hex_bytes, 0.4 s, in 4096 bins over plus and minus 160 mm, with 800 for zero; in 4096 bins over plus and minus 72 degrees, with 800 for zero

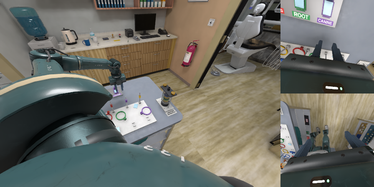R 388 186 -23, 0 100 0, 69 0 -72, 110. L -161 480 543, -1 100 1, 92 0 40, 33. Base. Head 46 44. Camera 595, 0 69 72, 100 0 0

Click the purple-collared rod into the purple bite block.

8008008008008008000003E08D56E68097F2800B43800800800800800
